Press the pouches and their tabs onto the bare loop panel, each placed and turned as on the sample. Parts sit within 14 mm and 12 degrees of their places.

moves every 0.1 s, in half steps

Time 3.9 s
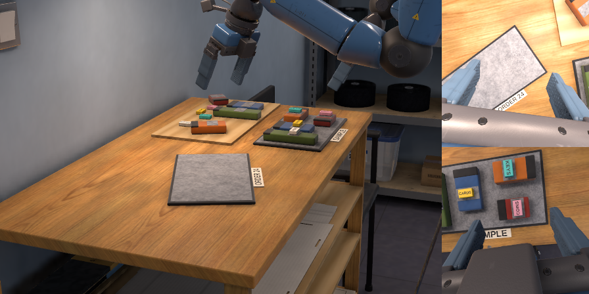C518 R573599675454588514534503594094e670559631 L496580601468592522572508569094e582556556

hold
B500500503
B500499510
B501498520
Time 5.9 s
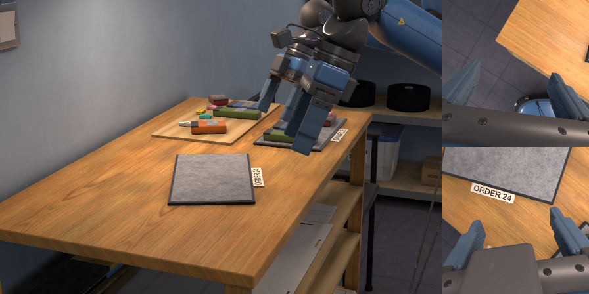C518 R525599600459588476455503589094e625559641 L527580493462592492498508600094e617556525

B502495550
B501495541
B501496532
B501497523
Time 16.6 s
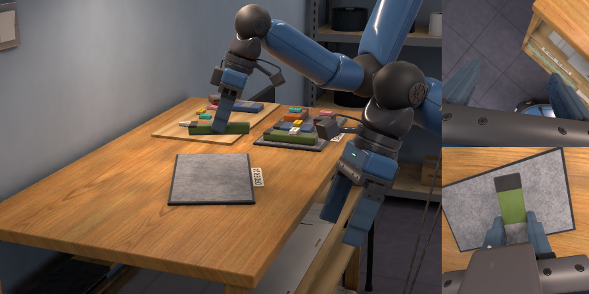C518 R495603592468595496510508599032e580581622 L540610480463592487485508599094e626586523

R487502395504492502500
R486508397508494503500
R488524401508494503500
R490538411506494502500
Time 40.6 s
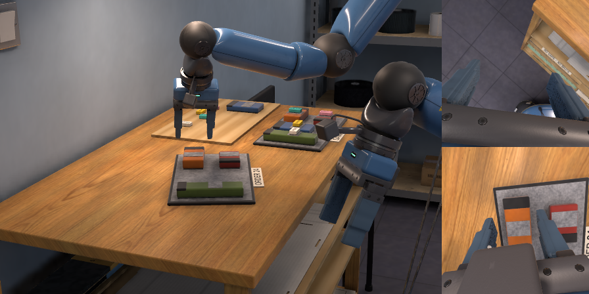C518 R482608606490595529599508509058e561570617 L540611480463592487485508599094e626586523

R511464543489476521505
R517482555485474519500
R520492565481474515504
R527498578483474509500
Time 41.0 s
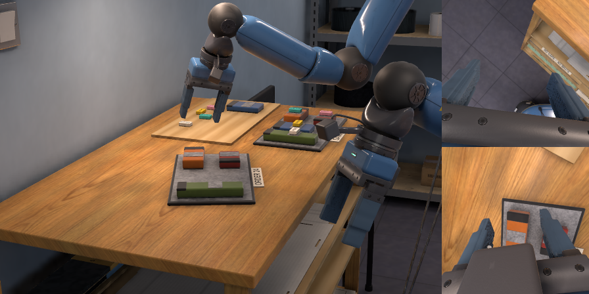C518 R485603618472595514594524526067e573579627 L540611480463592487485508599094e626586523

R533500588488472505504
R536500594498472500500
R538500599508474497504
R538500601514476495500
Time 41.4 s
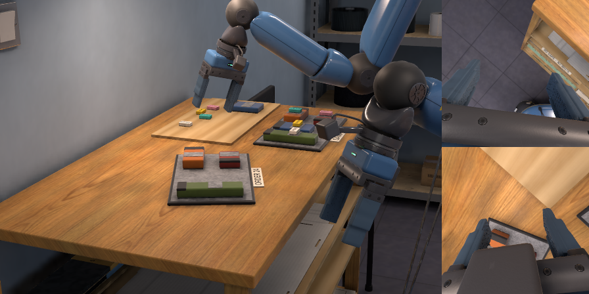C518 R493603638469595505586526544075e582584637 L540610480463592487485508599094e626586523

R538500601516476493503
R538500601516474493500
R538500603516474493500
R538502603516476493500
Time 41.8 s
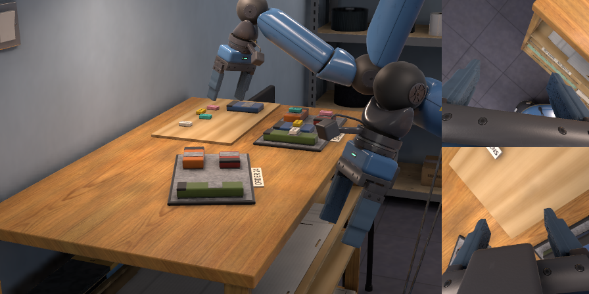C518 R501603661472595510576516563078e587585642 L540610480463592487485508599094e626586523

R538500603516476493500
R538500601516474493500
R538500601516474493500
R536500600514474495500
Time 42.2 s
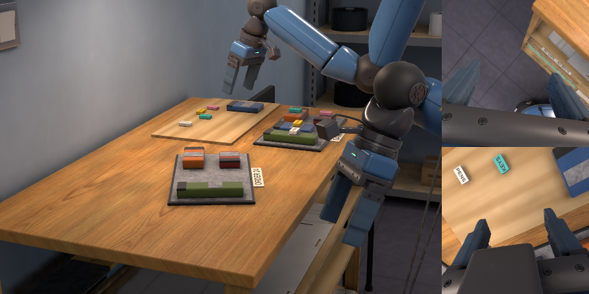C518 R509603680474595516565506576078e590586647 L540610480463592487485508599094e626586523

R536504598510474499500
R534512596506474500500
R532520590504474502500
R527522574502478502500
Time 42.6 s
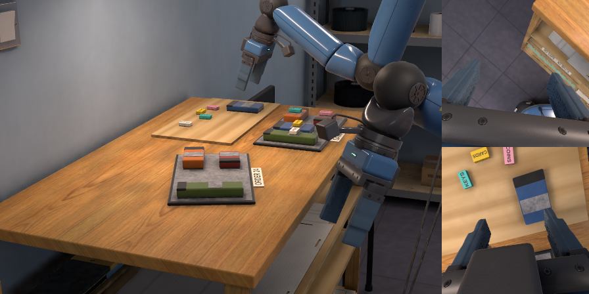C518 R517606704470594515546500589078e592585653 L540610480463592487485508599094e626586523

R519522553502482500500
R510512529502490500500
R503502508
hold
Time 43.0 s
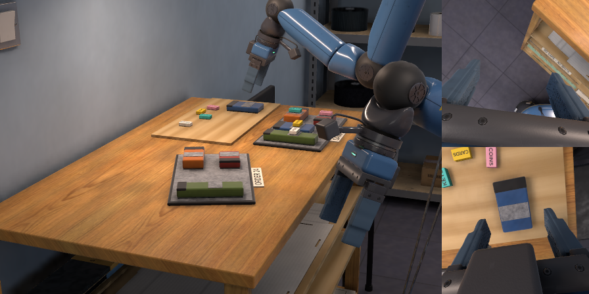C518 R520609712469594513538500593078e593585656 L540610480463592487485508599094e626586523

hold
hold
hold
R492524503
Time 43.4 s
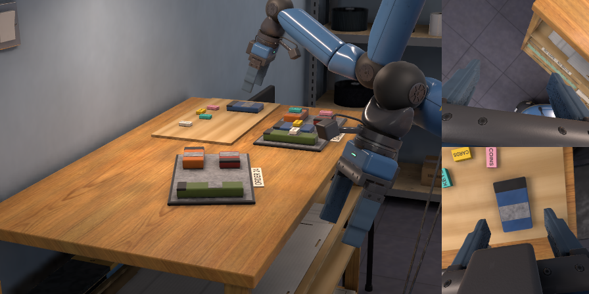C518 R520609712468594513538500592078e593585655 L540610480463592487485508599094e626586523

R484546505
R482550505
R484544505
R488536505
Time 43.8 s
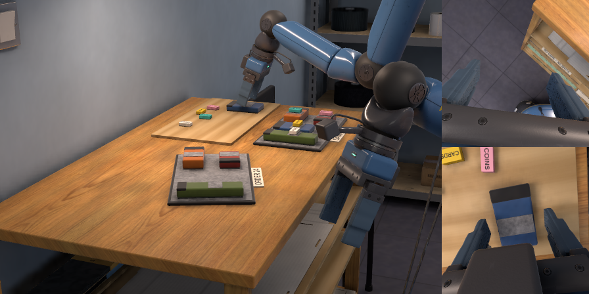C518 R516620713469594513538500592078e593585655 L540610480463592487485508599094e626586523

R492528505500500502500
R496514504
R500504500
hold
R500500500500500500467
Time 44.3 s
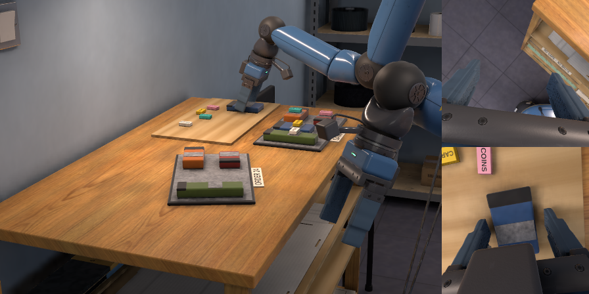C518 R515623714468594513538500592078e593585655 L540610480463592487485508599094e626586523

hold
R500498500
hold
hold
hold
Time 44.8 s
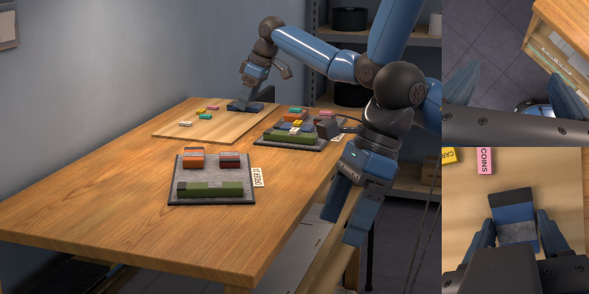C518 R515623714468594513538500592057e593585655 L540610480463592487485508599094e626586523

hold
hold
hold
hold
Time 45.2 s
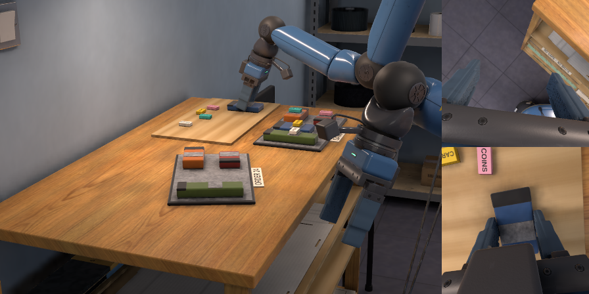C518 R515623714468594513538500592051e593585655 L540610480463592487485508599094e626586523

R500468496500498500490
R499434488500498500490
R494416474500496498490
R491416455500494498500
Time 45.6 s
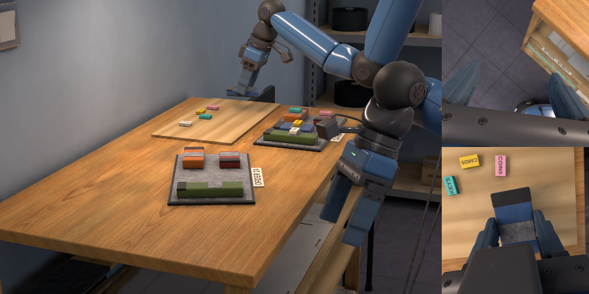C518 R514608709468594513536499593051e591584656 L540610480463592487485508599094e626586523

R486440429500492498500
R482472405498490496500
R479492394498490496500
R479498392498492496500
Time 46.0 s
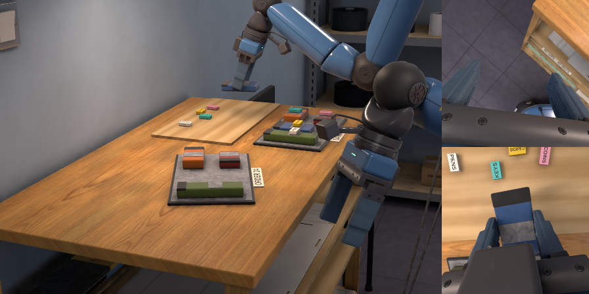C518 R510603689470595511530499596050e590585651 L540610480463592487485508599094e626586523

R479500392496492498500
R479500394496492498500
R481502395498492500500
R481500395498492500500
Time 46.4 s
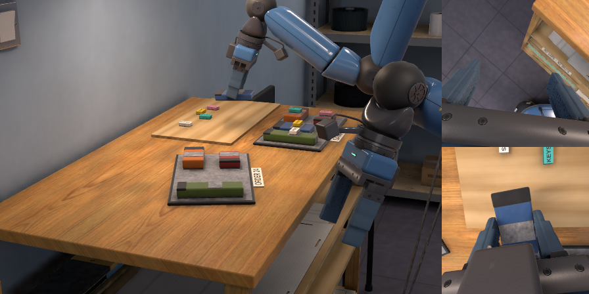C518 R506603665471595508524500597050e590586644 L540610480463592487485508599094e626586523

R479500394498492500500
R477498392498492500500
R477500392498492502500
R479500394496492502500
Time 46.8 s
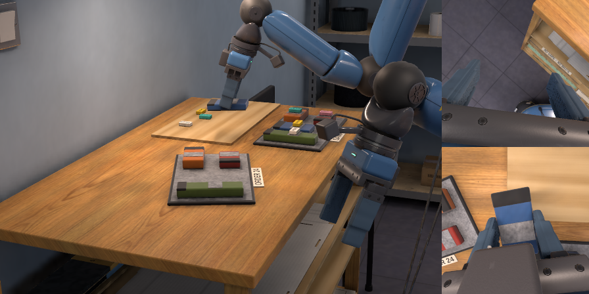C518 R501603644470595506519500598050e588586638 L540610480463592487485508599094e626586523

R479498394496492502500
R479498394496492502500
R479498394496492502500
R479500394496492502500
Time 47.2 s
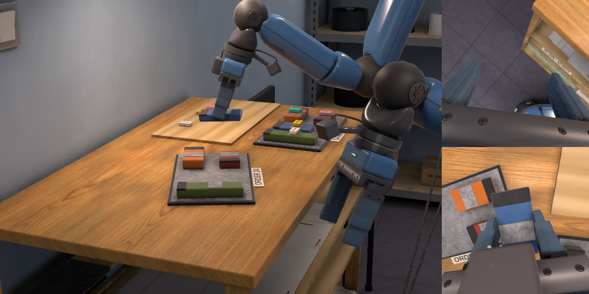C518 R496603618469595501513503599050e584584632 L540610480463592487485508599094e626586523

R479500392496492504500
R479500394498492504500
R478502396502492504500
R478508398504492504500
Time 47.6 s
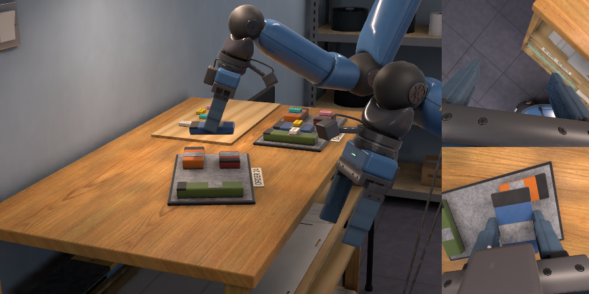C518 R491603594466594500507503600050e579581624 L540610480463592487485508599094e626586523

R480524403504492502500
R482538411504492500500
R484542429502494500500
R489536451500496502500
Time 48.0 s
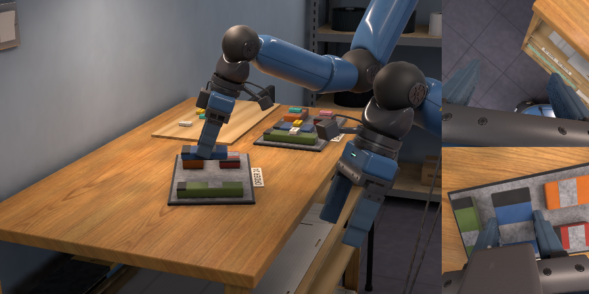C518 R487612576466594501502500600050e574577615 L540611480463592487485508599094e626586523

R495522478
R500506496
hold
hold
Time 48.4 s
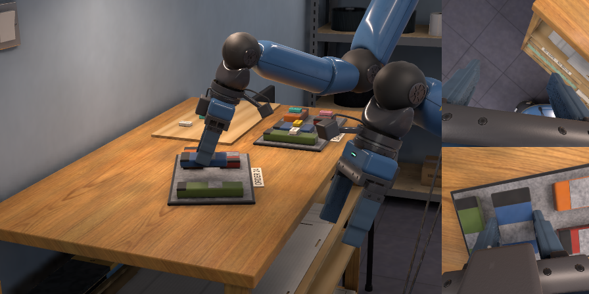C518 R487613575465594500501501600050e574577614 L540610480463592487485508599094e626586523

hold
R500500500
R500508500
R500524500502500498500
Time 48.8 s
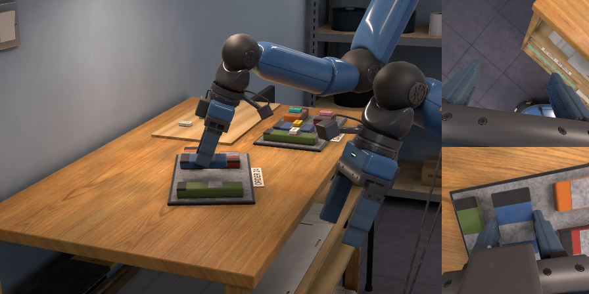C518 R487615575466594500501500600050e574577614 L540611480463592487485508599094e626586523

R500532500
R498526500500498500500
R500522500
R502518500
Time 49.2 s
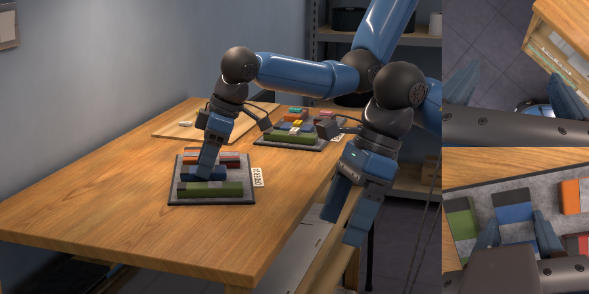C518 R487621575466594501500500600050e575577614 L540610480463592487485508599094e626586523

R500516500
R500518500
R500514500
R502512500
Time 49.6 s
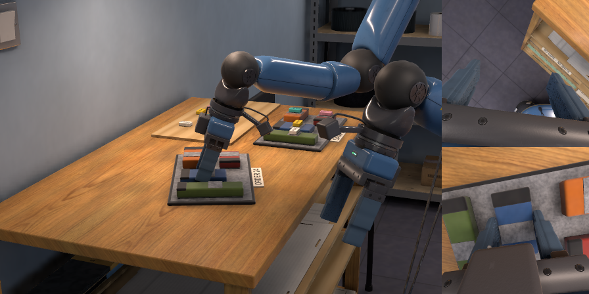C518 R487623574466594500500500600050e575577614 L540610480463592487485508599094e626586523

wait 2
R502508500
R500506500500500498520
R500504500
hold
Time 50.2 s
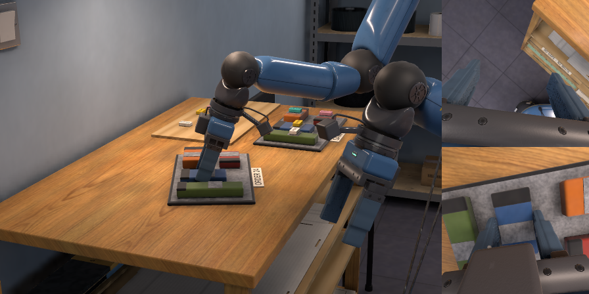C518 R487623574466594500500500600050e575577614 L540610480463592487485508599094e626586523

hold
hold
R500500500
hold
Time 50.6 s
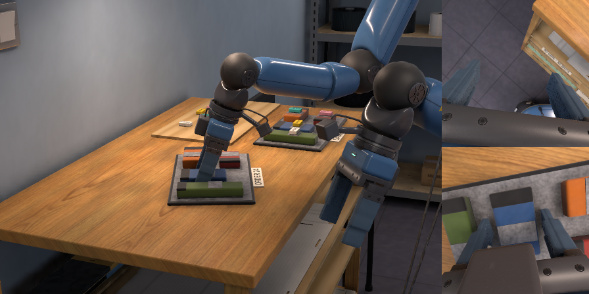C518 R487623574467594500500500600070e575577614 L540611480463592487485508599094e626586523

hold
hold
R500466506502500500500
R499432514504496500500
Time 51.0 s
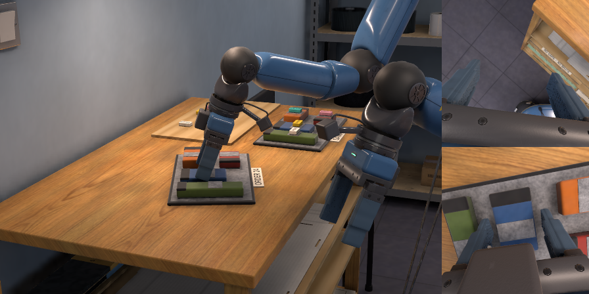C518 R487618575466594501500499600070e575577614 L540610480463592487485508599094e626586523

R500414526510490501500
R501414544514482499497
R500440570510478499500
R500472594506478498500
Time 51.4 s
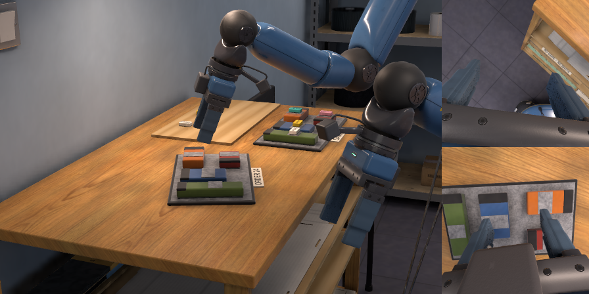C518 R487603587466594503486492599067e573577616 L540611480463592487485508599094e626586523

R501492606502480498500
R499498608502480498495
R499500608504480498500
R501500608508480499497
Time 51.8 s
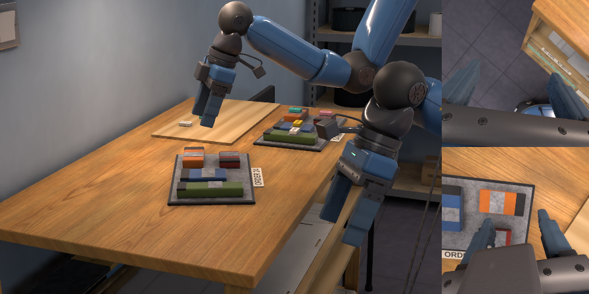C518 R486603608467594500473490596062e576581627 L540610480463592487485508599094e626586523

R501500608510482497500
R499500608514482497500
R499500608516482499500
R499500608516484499496
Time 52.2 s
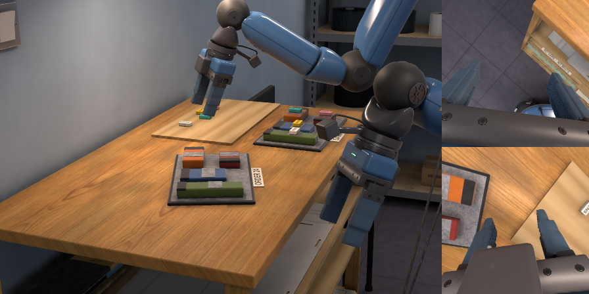C518 R486603632468595504459482589059e577582635 L540610480463592487485508599094e626586523

R501500610514484497500
R501500610514482497500
R501500610516482497500
R499498610518482495500
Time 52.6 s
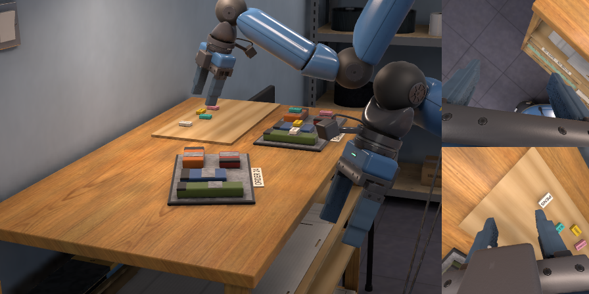C518 R487603657469595510447474581055e576581642 L540610480463592487485508599094e626586523

R499498608523484491500
R501498604527486488500
R504498594527488482500
R505498584528492476500
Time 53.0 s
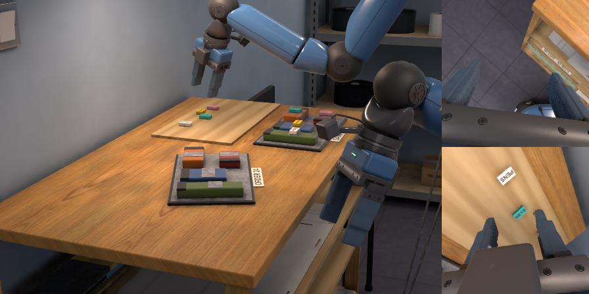C518 R487603682479594526434466567055e572578648 L540610480463592487485508599094e626586523

R505500576524494471500
R508502571518494469500
R508504567512494467500
R508508563506494464500
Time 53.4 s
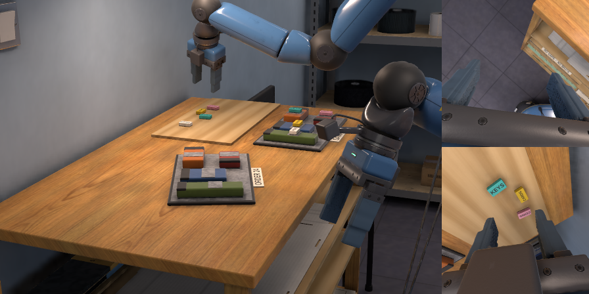C518 R488603698500593537423476560055e563572653 L540610480463592487485508599094e626586523

R508514563500494464500
R506520563496494468500
R504524556494494474500
R505524546491492481500
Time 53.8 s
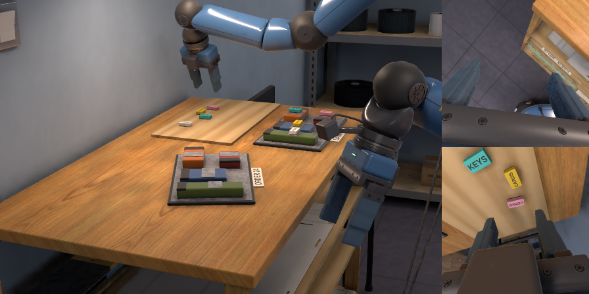C518 R490608711520592534417497556055e553562661 L540610480463592487485508599094e626586523

R504514526
R502504506498498498500
R500498498500500500500
hold
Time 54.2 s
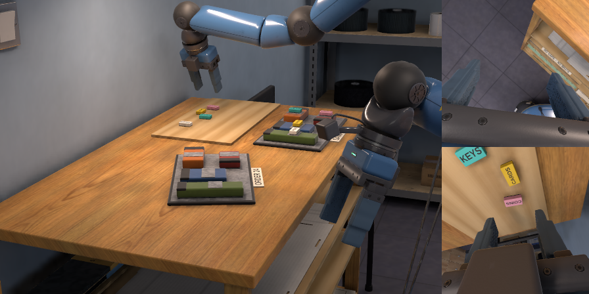C518 R490609713522592533416500555055e551559663 L540610480463592487485508599094e626586523

hold
hold
R505524508
R513546517
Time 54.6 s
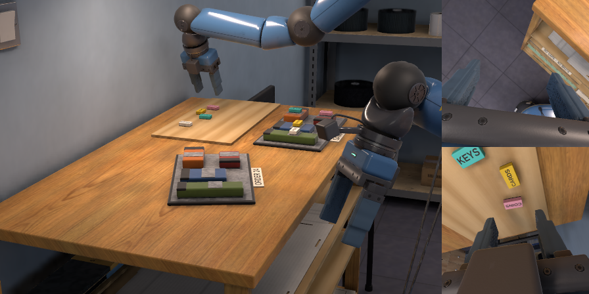C518 R491613714522592533416500555055e551559663 L540610480463592487485508599094e626586523

R515550517
R511542515
R509534513
R507528510
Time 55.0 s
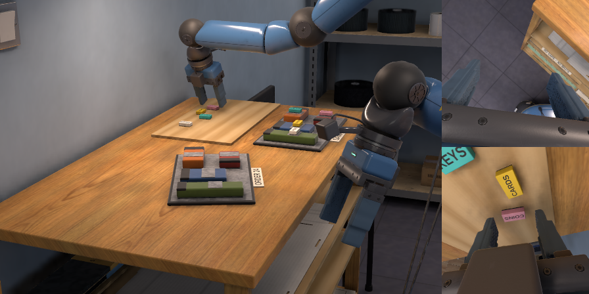C518 R493622717522592533417500555055e553560665 L540610480463592487485508599094e626586523

R504516506
hold
hold
R500498498500500500464
hold
